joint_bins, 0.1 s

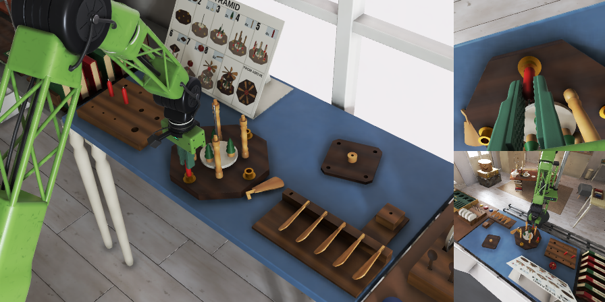R joints 6 39 109 0 32 16, 805 -83 835, -1 0 -100, 38 92 -1, 12. Torso joints 557. Base. Camera -194 -662 1950, 66 31 -68, 37 -93 -6

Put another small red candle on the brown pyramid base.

128 128 128 128 128 128 58 128 128 128 128
